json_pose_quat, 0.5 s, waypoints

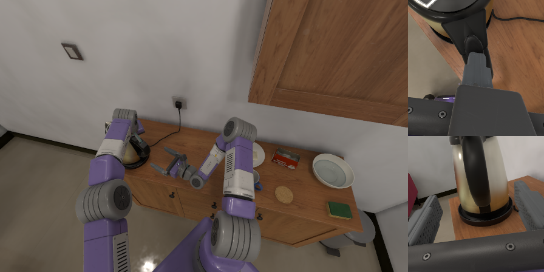R 500 -216 177, 96 28 2, 28 -96 0, 94. L 621 -177 258, 38 -8 -92, -21 -98 0, 0. Camera 25 -53 928, 44 -43 -79, -70 -72 0
{"right": {"position": [0.500, -0.216, 0.177], "rotation": [0.103, -0.693, -0.097, -0.707], "gripper": 0.094}, "left": {"position": [0.621, -0.177, 0.258], "rotation": [0.020, 0.974, -0.105, 0.198], "gripper": 0.000}}

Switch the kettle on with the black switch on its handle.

{"right": {"position": [0.499, -0.215, 0.178]}, "left": {"position": [0.576, -0.168, 0.325], "gripper": 0.040}}
